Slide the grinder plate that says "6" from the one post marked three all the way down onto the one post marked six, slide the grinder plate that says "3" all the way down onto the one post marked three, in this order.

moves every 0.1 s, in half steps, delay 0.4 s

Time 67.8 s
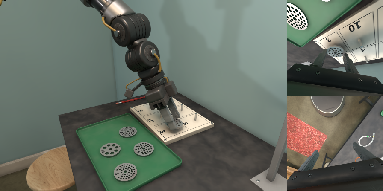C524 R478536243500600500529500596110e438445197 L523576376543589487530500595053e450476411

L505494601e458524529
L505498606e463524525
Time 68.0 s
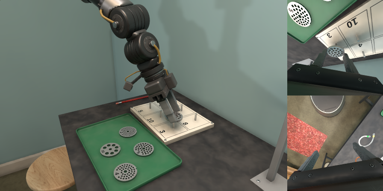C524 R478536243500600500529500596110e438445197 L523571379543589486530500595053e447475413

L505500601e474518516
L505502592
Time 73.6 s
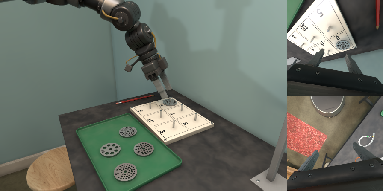C524 R478536243500600500530500596110e439445197 L519571410544589487530500596068e432477421

L426500413
L433508421
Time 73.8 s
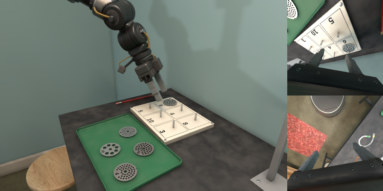C524 R478536243500600500529500596110e439445197 L511570402544589487529500596068e429472421

L442514431
L456526448
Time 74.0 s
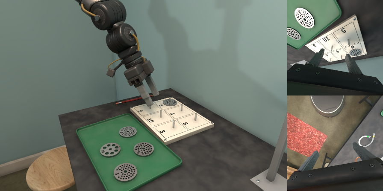C524 R478536243500600500529500596110e439445197 L504570393544589487529499596071e428469421

L472536468
L485536484
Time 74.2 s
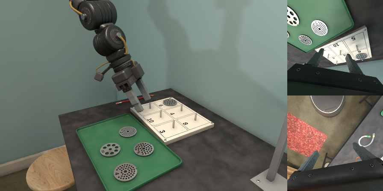C524 R478536243500600500529500596110e439445197 L495571382544589487529499596071e427468421

L494526494
L499514499
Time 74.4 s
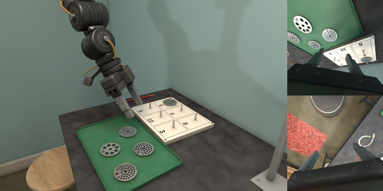C524 R477536243500600500529500596110e439445197 L491572378544589487529499596071e428470421

hold
hold
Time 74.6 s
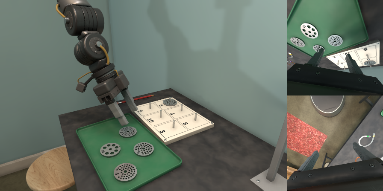C524 R478536243500600500529500596110e438445197 L488577375544589487529500596071e428474422

hold
hold
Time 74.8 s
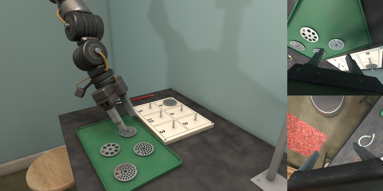C524 R478536243500600500529500596110e438445197 L488578375543589487529500596071e429475422

hold
hold
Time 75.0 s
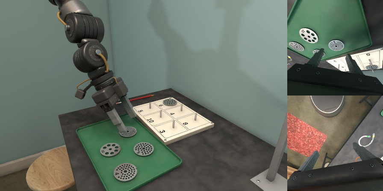C524 R478536243500600500529500596110e438445197 L488579375543589487529500596071e429475422

L500506497
L499516499
L500524500
L501524501
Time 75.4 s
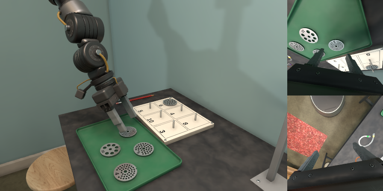C524 R478536243500600500529500596110e438445197 L488579375543589487529500596071e429475422

L500522500
L499518499500500500492
